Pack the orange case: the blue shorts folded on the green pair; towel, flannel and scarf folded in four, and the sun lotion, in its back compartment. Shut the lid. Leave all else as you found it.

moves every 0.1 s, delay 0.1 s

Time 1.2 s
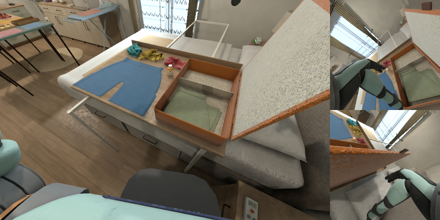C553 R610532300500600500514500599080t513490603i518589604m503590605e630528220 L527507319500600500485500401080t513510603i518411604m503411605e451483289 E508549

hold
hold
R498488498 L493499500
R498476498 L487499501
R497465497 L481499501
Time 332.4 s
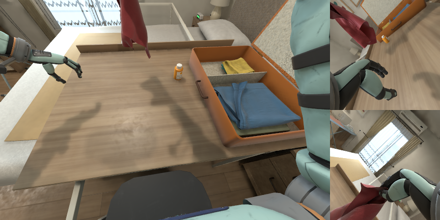C557 R468504373487592536468462587000t512536603i518545605m504545604e539496295 L411574334503600503420504440043t512489605i518433606m504432605e375522250 E491546

Le510481505
Le509484505
hold
hold
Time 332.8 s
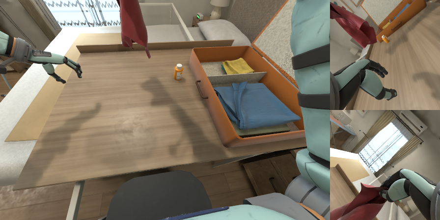C556 R468504373487592536468462587000t512536603i518545605m504545604e539496295 L411574334503600503420504440043t512489605i518433606m504432605e379513251 E491546

hold
hold
hold
hold
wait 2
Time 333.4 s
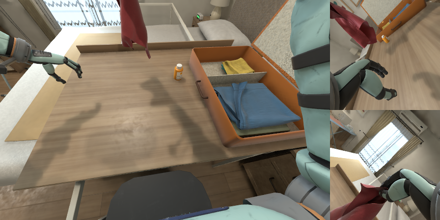C556 R468504373487592536468462587000t512536603i518545605m504545604e539496295 L411574334503600502420504440043t512489605i518433606m504432605e379513251 E491546

hold
hold
hold
L502498499
R501499495500502500500 L506496499498500497500
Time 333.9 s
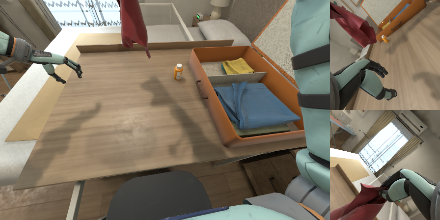C556 R468504373487592536468462587000t512536603i518545605m504545604e539496295 L411574334503600502420504440043t512489605i518433606m504432605e379513251 E491546

R500500492500505500500 L510494500496499492500e495518505
R499501489500507500500e494494493 L514493500494498488500e492529507
R498502486500508500500 L516492500493497485500e492533509
R498501485499509500500 L517491500493497484500e493536510
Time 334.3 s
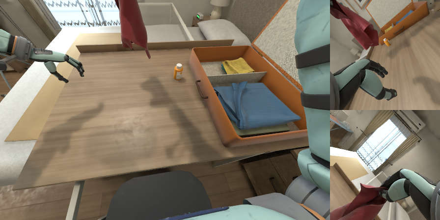C557 R467504370489593536473462589000t512536603i518545605m504545604e538494293 L415572334513599497421509439043t512489605i518433606m504432605e377520252 E491546

R499501485499509500500 L517492500492498484500e496539511
R499501487500509500500 L517492501492498484500e498539511
R499500488501509500500 L516491501493497483500e500536510
R499501488500509500500 L515494500493497483500e501537508
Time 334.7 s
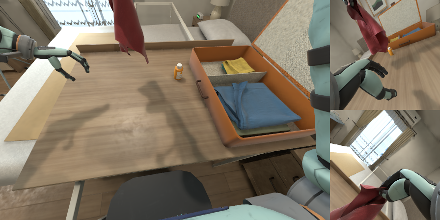C557 R466505365494593537486462592000t513536603i518545605m504545604e536490289 L422569334537592486427519434043t512489605i518433606m504432605e375535255 E491546

R499500489500509500500 L514494500492498483500e504536510
R500501492500509500500 L513496500492498484500e505536508
R500500494500509500500 L512496499493496484500e505535505
R501499494500506500500 L511497498495491487500e500526494
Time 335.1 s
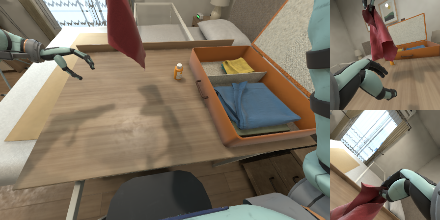C557 R466506361499592538498462592000t513536603i518545605m504545604e532489286 L429567335559578477436528429043t512489605i518433606m504432605e376550258 E491546

R501498495500503500500 L510497497498487491500e494514485
R502499495500502500500 L511497496499484493500
R502499496 L511497497499483493500
R501499496500501500500 L510498498499483494500
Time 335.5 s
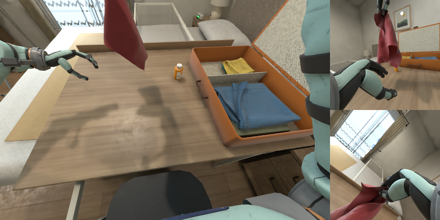C557 R465506359502593538505462592000t513536603i518545605m504545604e529489285 L433566334574566486455533417043t512489605i518433606m504432605e373557252 E491546

L510498498499483494500
R501499497500501500500 L510498497499483493500
R501499496500502500500 L510498497499483493500
L510498497499483494500
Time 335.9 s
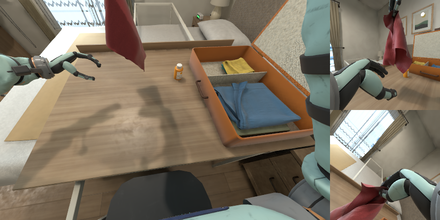C557 R465507358502593538506462592000t513536603i518545605m504545604e528489284 L438565334582557507484534407043t512489605i518433606m504432605e369554242 E491546

R502499497500501500500 L511498497499484494500
R502499497 L511497498500486494500
R501499497500501500500e497503501 L510497498500488494500e505451506
Re496502500 L508496497499487494500e508455508
